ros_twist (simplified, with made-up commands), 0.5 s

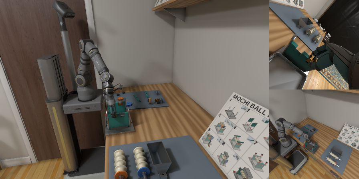R 272 -392 935, 2 -2 -100, 4 -100 2, 13, tips 12 27 104, 20 52 105, 5 53 105. Base. Camera 311 -1196 1391, 10 93 -37, 99 -13 -5

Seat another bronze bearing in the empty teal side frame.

twist: {linear: {x: 0.000, y: 0.000, z: -0.019}, angular: {x: 0.00, y: 0.00, z: 0.00}}
gripper: {position: 0.000}
thumb: {thumb_x: 0.000, thumb_y: 0.000, thumb_z: 0.000}
index: {index_x: 0.000, index_y: 0.000, index_z: 0.000}
middle: {middle_x: 0.000, middle_y: 0.000, middle_z: 0.000}
cmd_vel: {linear: {x: 0.000, y: 0.000}, angular: {z: 0.000}}
